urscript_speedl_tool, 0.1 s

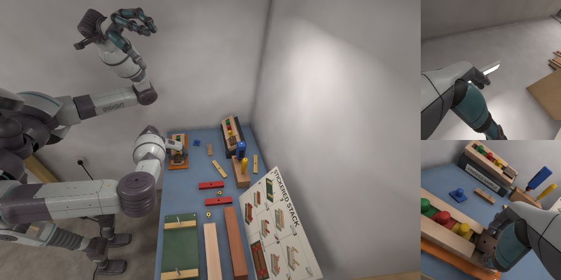R -219 911 778, 1 100 -1, 99 -1 10, 43, tips 22 25 153, 34 89 155, 9 89 155. L -205 207 610, 75 54 -38, -42 83 36, 119, tips 21 14 152, 30 -130 154, 6 -130 154. Base. Camera 962, -1 70 71, 100 1 0

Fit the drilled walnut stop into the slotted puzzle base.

speedl(in_tool([-0.001, 0.002, -0.010, 0.00, 0.00, 0.00]), a=5) # right
rq_move(159) # right
set_thumb([0.000, 0.000, 0.000]) # right
set_index([0.001, 0.013, 0.002]) # right
set_middle([0.001, 0.013, 0.002]) # right
speedl(in_tool([0.000, 0.000, 0.000, 0.00, 0.00, 0.00]), a=5) # left
rq_move(0) # left
set_thumb([0.000, 0.000, 0.000]) # left
set_index([0.000, 0.000, 0.000]) # left
set_middle([0.000, 0.000, 0.000]) # left
set_base([0.000, 0.000, 0.00])
